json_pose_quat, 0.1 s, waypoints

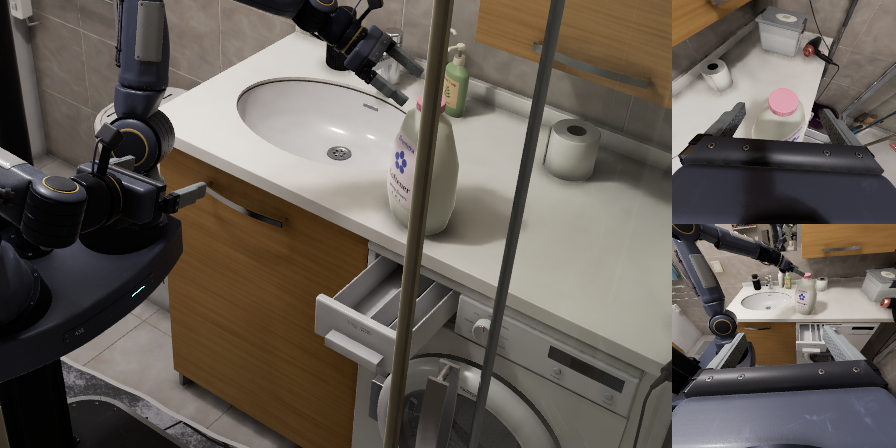R 391 -67 416, -13 94 -32, 99 14 -1, 110. L 403 569 298, 81 26 -52, 31 -95 1, 110. Camera 1236 -885 1219, -45 66 -60, 81 59 5
{"right": {"position": [0.391, -0.067, 0.416], "rotation": [0.440, -0.536, -0.612, -0.380], "gripper": 0.110}, "left": {"position": [0.403, 0.569, 0.298], "rotation": [0.073, -0.860, -0.140, -0.485], "gripper": 0.110}}

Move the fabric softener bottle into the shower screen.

{"right": {"position": [0.392, -0.067, 0.416]}, "left": {"position": [0.394, 0.575, 0.300], "rotation": [0.052, -0.858, -0.111, -0.499]}}
